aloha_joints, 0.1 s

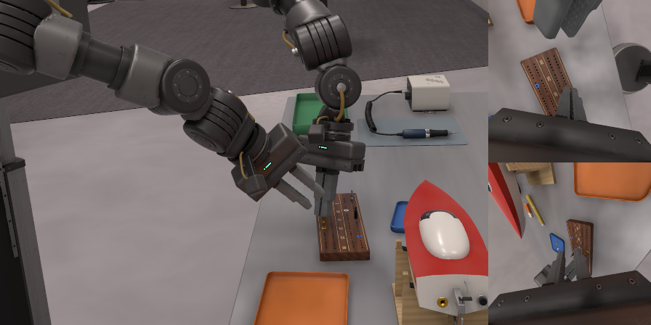R joints 91 -2 -122 66 -16 2 -148, 673 122 963, 36 61 -71, -56 -46 -69, 18. L joints 92 20 -124 64 -48 26 52, 644 203 903, 0 -26 -97, -100 0 0, 2. Torso joints 796. Camera 1255 -754 1394, -59 73 -33, 79 61 -6
[1.611, 0.344, -2.161, 1.113, -0.839, 0.445, 0.908, 0.02, 1.583, -0.026, -2.132, 1.147, -0.285, 0.033, -2.589, 0.16, 0.796]

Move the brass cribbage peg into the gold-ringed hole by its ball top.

[1.600, 0.341, -2.163, 1.102, -0.833, 0.447, 0.902, 0.00, 1.583, -0.027, -2.132, 1.144, -0.285, 0.034, -2.589, 0.16, 0.796]
